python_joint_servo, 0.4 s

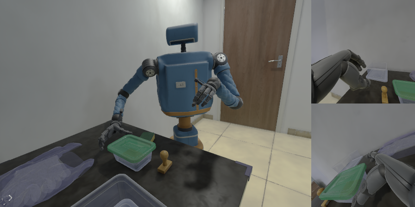R joints -36 44 16 105 33 9 86, 413 -460 76, 74 60 -29, 65 -75 12, 96, tips 17 -37 106, 32 130 106, 6 131 107, -21 131 104. L joints 30 12 -45 124 2 -54 61, 478 -71 251, 36 -71 -60, -83 5 -56, 37, tips 17 -19 124, 26 -73 125, 6 -72 125, -15 -73 121. Torso joints 413. Camera 1093 -287 442, -96 5 -28, 8 99 -9
right.servo_j([-0.630, 0.767, 0.271, 1.839, 0.575, 0.156, 1.510])
right.gripper.move(0.096)
right.move_thumb(0.017, -0.037, 0.106)
right.move_index(0.032, 0.130, 0.106)
right.move_middle(0.006, 0.131, 0.107)
right.move_ring(-0.021, 0.131, 0.104)
left.servo_j([0.520, 0.210, -0.790, 2.156, 0.029, -0.941, 1.064])
left.gripper.move(0.037)
left.move_thumb(0.017, -0.019, 0.124)
left.move_index(0.026, -0.073, 0.125)
left.move_middle(0.006, -0.072, 0.125)
left.move_ring(-0.015, -0.073, 0.121)
torso.move(0.413)

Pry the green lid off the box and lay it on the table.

right.servo_j([-0.633, 0.768, 0.273, 1.841, 0.576, 0.154, 1.510])
right.move_index(0.032, 0.130, 0.107)
left.servo_j([0.558, 0.098, -0.986, 1.987, -0.097, -0.850, 1.012])
left.gripper.move(0.029)
left.move_thumb(0.017, -0.025, 0.123)
left.move_index(0.026, -0.068, 0.124)
left.move_middle(0.006, -0.069, 0.124)
left.move_ring(-0.015, -0.070, 0.121)
